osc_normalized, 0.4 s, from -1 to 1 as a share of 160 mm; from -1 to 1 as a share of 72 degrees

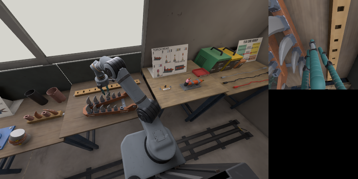R 594 255 56, 1 0 -100, 81 58 0, 39. Base. Camera 15 148 729, 62 -17 -76, -27 -96 0

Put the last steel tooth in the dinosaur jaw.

[0.000, -0.001, -0.103, 0.000, 0.000, 0.000, 0.43, 0.000, 0.000, 0.000]
